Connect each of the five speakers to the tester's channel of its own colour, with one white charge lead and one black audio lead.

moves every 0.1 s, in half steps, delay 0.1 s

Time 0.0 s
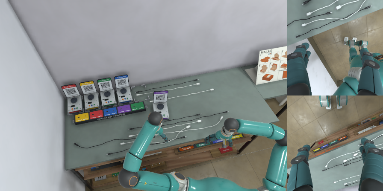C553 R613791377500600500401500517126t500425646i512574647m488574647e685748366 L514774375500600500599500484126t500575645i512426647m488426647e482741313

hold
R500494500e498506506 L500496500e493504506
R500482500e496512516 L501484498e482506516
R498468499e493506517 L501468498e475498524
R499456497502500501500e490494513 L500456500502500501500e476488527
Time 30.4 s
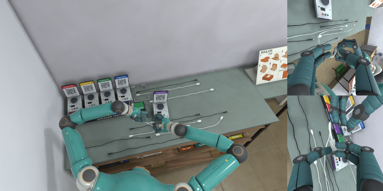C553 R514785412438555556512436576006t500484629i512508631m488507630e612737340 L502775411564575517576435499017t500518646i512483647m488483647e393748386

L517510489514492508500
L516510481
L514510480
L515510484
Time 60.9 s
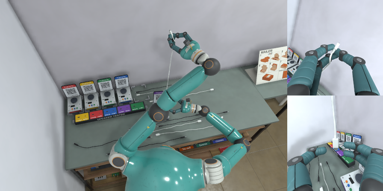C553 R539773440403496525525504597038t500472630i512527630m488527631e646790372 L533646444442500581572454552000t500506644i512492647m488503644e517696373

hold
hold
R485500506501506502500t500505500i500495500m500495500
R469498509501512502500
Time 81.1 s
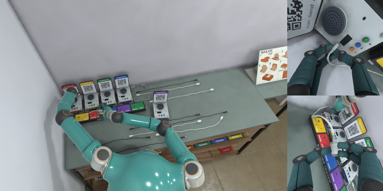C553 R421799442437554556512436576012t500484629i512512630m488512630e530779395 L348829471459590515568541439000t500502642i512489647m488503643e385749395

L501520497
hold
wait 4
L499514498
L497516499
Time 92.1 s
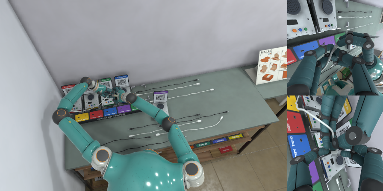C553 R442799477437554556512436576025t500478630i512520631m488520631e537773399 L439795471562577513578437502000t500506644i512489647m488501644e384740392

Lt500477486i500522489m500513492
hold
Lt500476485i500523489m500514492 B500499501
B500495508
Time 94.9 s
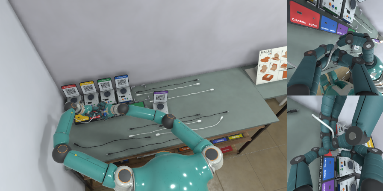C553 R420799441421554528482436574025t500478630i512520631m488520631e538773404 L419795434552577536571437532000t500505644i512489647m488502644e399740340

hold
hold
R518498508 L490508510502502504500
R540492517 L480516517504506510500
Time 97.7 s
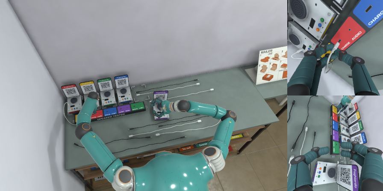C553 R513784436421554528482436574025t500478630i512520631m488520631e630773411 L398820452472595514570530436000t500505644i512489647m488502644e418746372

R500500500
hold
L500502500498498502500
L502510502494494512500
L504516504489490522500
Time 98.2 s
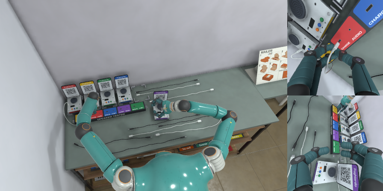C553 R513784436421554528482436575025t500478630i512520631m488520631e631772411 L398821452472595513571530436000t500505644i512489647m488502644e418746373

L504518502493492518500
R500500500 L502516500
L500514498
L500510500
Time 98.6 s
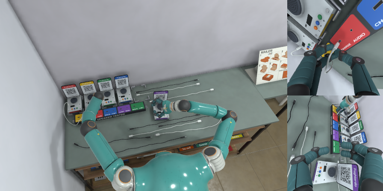C553 R513784436421555528482436575025t500478630i512520631m488520631e631772411 L398825452461592507570535438000t500505644i512489647m488502644e423748377

hold
hold
hold
hold
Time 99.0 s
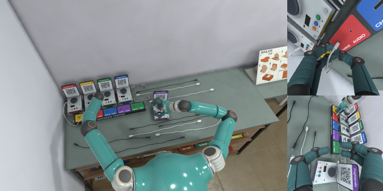C553 R513784436421554528482436575025t500478630i512520631m488520631e630772411 L398826453461592507570535438000t500505644i512489647m488502644e423749378

L498504498
L496508496
L496510498
L498508500500502500500
L500508500
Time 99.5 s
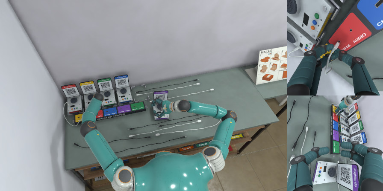C553 R513784436421555528482436575025t500478630i512520631m488520631e630772411 L398827452461592507570535438000t500505644i512489647m488502644e423749377

L500512498
hold
hold
hold
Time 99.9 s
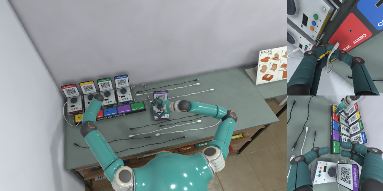C553 R513784436421554528482436575025t500478630i512520631m488520631e631772411 L398828452461592508570535438000t500505644i512489647m488502644e423750377

L498510498
L500514498
L500516498
L500518496
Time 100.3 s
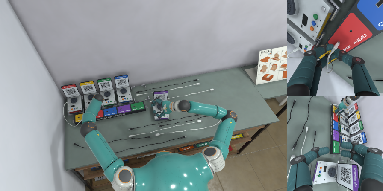C553 R513784436421554528482436575025t500478630i512520631m488520631e631772411 L398829452461592508570536438000t500505644i512489647m488502644e423750377

L500522496
L500522496
L500520496
hold
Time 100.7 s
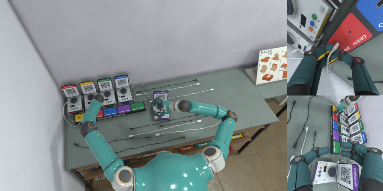C553 R513784436421554528482436575025t500478630i512520631m488520631e631772411 L398830452461592509570536438000t500504643i512489647m488502644e423751377

hold
L500510498
L500504498
L500498500
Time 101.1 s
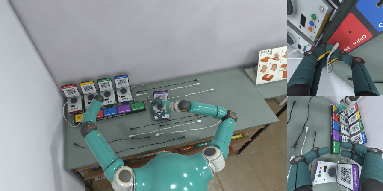C553 R513784436421554528482436575025t500478630i512520631m488520631e631773411 L398830452461592508570536438000t500504643i512489647m488502644e423751377

L500496500
L500494500
hold
hold
L500500500
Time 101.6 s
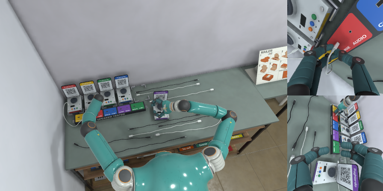C553 R513784436421555528482436575025t500478630i512520631m488520631e631772411 L398829452461592508570535437000t500505644i512489647m488502644e423751377

L500506498i500526487
Lt500484489i500518491m500507495
Lt500502498i500503497m500491501
Lt500515501i500493499m500480502
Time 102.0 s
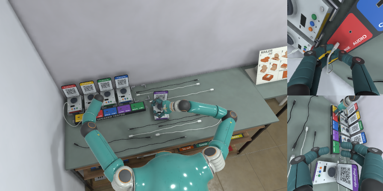C553 R513784436421554528482436574025t500478630i512520631m488520631e631772411 L398830452461592508570535438000t500505644i512489647m488502644e423751377

Lt500517502i500491500m500480503
Lt500517503i500490501
Lt500507501
Li500498500
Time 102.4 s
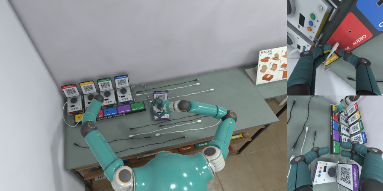C553 R513784436421555528482436575025t500478630i512520631m488520631e630772411 L398830452461592508570535437020t500520645i512481646m488483646e423751377

L500500502t500499500
hold
Lt500499500i500501500
hold
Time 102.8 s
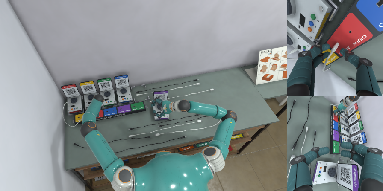C553 R513784436421554528482436575025t500478630i512520631m488520631e630772411 L398830452461592508570535437024t500522645i512479646m488481647e423751378

hold
R498512492 L500486500
R496524486 L502470502
R497528482496500496500 L508458508
R497528482492502490500 L514454516
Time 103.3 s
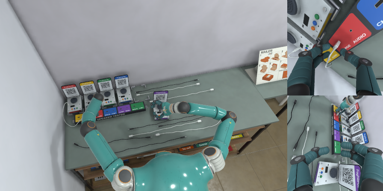C553 R513787434421555527482436575025t500478630i512520631m488520631e630774411 L398826452461592508570535437024t500522645i512480647m488481647e423749377

R494528484490504488500 L517454524
R494526484488506486500t500496500i500504500m500504500 L521456529t500497500i500503500m500502500
R496526484488506486500t500494500i500507500m500507500 L525448525t500493498i500505499m500505499
R496524486488504486500i500506500 L528438517500498500500t500497500i500503500m500502500
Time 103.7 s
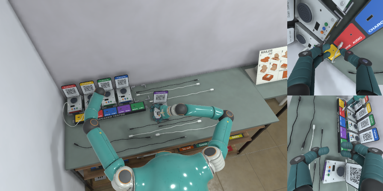C553 R512793430428564525478444580028t500477630i512522631m488522631e627775413 L403816458461592508570535437022t500520645i512481647m488481647e427746380

R494524484490504484500 L532436503504492492500t500492497i500506498m500507498
R494526484490506484500 L538442493510486484500t500485494i500512496m500513496e491454480
R494526484488506486500 L540450487515482478500t500502501i500499501m500499501
R494524486488506486500 L544458485515480474500i500496502
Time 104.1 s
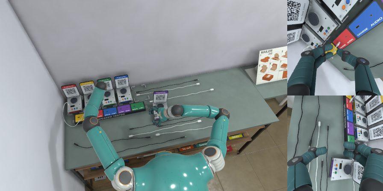C553 R511799427436574522476454585038t500472630i512527631m488527631e621774416 L410802458468594510577532444002t500509641i512489644m488490644e428739379

R494526486490506484500 L546466485513478472500t500510504
R494526486490506484500 L548466487513478472500m500496501
R496524486490506486500 L550470485511478472500i500499500
R494524486490506486500 L552472483509478472500
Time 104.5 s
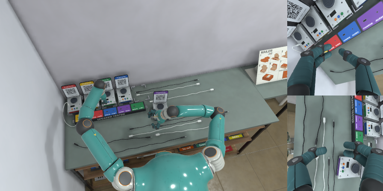C553 R510805424446582518475464590038t500472630i512527631m488527631e614774418 L421794455485598516590520461017t500518645i512483647m488483647e423733373

R494526486490506484500 L552472485509478472500
R494526486492506484500 L550474485509478472500
R496526486492508486500 L552476483507478472500
R496526486492508486500 L554476484505478470500
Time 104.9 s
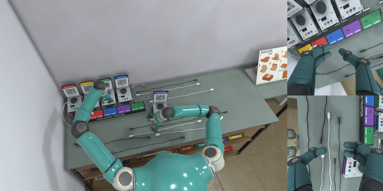C553 R509811420457589515476473593038t500472630i512527631m488527631e607774420 L433788452502598521597502478017t500518645i512483647m488483647e419730367

R494526486490506484500 L554476486503480470500
R494526488490506484500 L552478485503480470500e487492482
R494526488492508484500 L554480486501480470500e487494480
R494526486492508484500 L554480484501480468500e485498480
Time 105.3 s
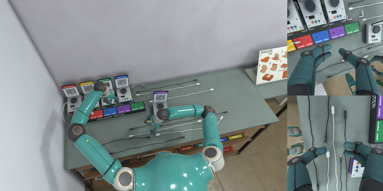C553 R508817417469594510478482596038t500472630i512527631m488527631e600775421 L446783448520594526598481494017t500518645i512483647m488483647e415728362

R496528486492508484500 L554484484499480468500e485500482
R496528488494508484500e466512503 L554482484497480470500e488498484
R494528488492506484500 L556484484497480470500
R494528488492506484500 L556484486497482468500
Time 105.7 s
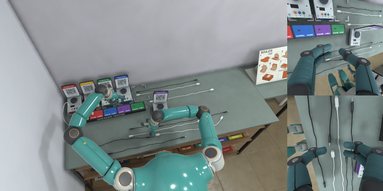C553 R507824414481598506482490598038t500472630i512527631m488527631e592776422 L459779445537588529591459509017t500518645i512483647m488483647e413728358

R494524490494508486500 L556478486495482468500
R496530488494508484500 L556484484493482468500
R496530490494508484500 L558484484493484468500
R496528490494506486500 L554486484493486470500
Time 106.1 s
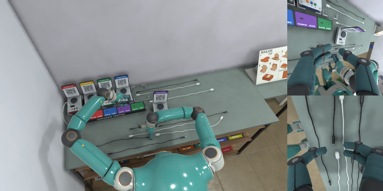C553 R507830412494600502487497599038t500472630i512527631m488527631e584778421 L472774441553578532576439523017t500518645i512483647m488483647e410729355

R496528492496504490500 L550488485495490480500
R498526496 L544488487498496492500e506490502
R500516498 L528492493e508488504
L510498498e504494502
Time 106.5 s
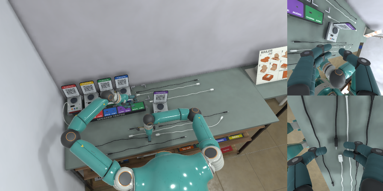C553 R506836410500600500490500599038t500472630i512527631m488527631e580781420 L482771438560572533566431529017t500518645i512483647m488483647e410728355

Le500500500
hold
R500504500t500506500i500496500m500495500
R502524504500504500500i500495500
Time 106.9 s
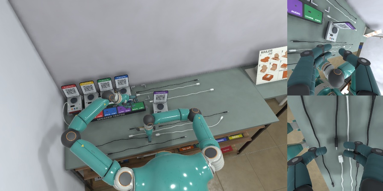C553 R506836410500600500489500599037t500473630i512526631m488527631e580781420 L483771438560572533566431529017t500518645i512483647m488483647e410728355

R504546506500506500500i500495500m500495500
R502546504t500500499i500500499m500499500
R500534502t500501499i500499499m500499499
R500522500t500497500i500499500m500499500
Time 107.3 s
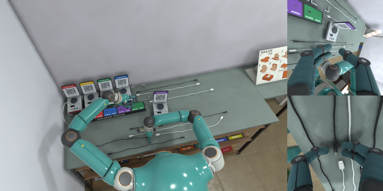C553 R507844411500600500492500600028t500477629i512523630m488522631e581785419 L483771439560572533566431529017t500518645i512483647m488483647e410728355

R500514498t500499500i500497500m500497499
R500508498t500502499i500496499m500496499
Rt500504499i500495499m500495499
hold
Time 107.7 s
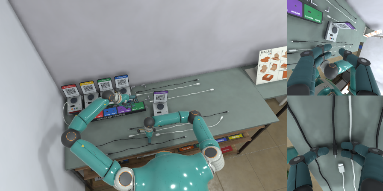C553 R507846411500600500492500600026t500477628i512520629m488520629e581786419 L483771438560572533566431529017t500518645i512483647m488483647e410728355

Rt500503500i500497500m500497500
Rt500502500i500497500m500497500
Rt500502500
Rt500502500i500497500m500497500
Rt500503500
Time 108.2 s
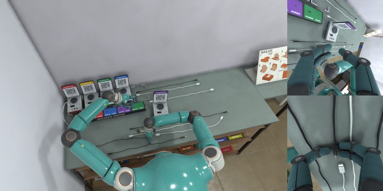C553 R507846411500600500492500600017t500482627i512516628m488515628e581786419 L483771438560572533566431529017t500518645i512483647m488483647e410728355

Ri500498500m500497500
Rt500503500i500498500
hold
Ri500497501m500498501
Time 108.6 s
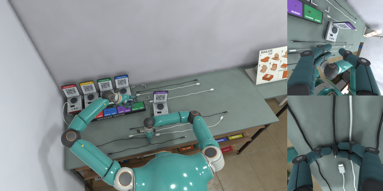C553 R507846411500600500492500600012t500484627i512514628m488513628e581786419 L483771438560572533566431529017t500518645i512483647m488483647e410728355

Rt500502501m500498501
hold
Rt500502500i500497500m500497500
Rt500502500m500497500
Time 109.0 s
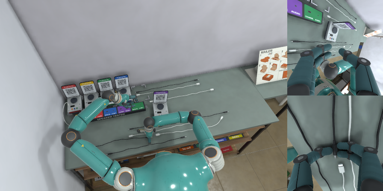C553 R507846411500600500492500600009t500486627i512512629m488512629e581786419 L483771438560572533566431529017t500518645i512483647m488483647e410728355

R500504498t500502500i500497500m500497500
R500502498m500497500
Rt500503500i500497500
Rm500497500
Rt500503499
Rt500503499i500497499m500496499
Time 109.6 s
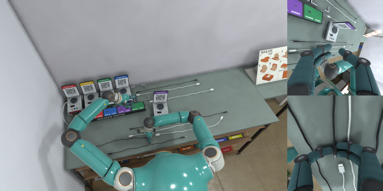C553 R507846411500600500492500600007t500487628i512511629m488511629e581786419 L483771438560572533566431529017t500518645i512483647m488483647e410728355

Ri500496499
hold
R500500500 L498500500
R490482502 L486502502
R476458507500498502500 L472506501
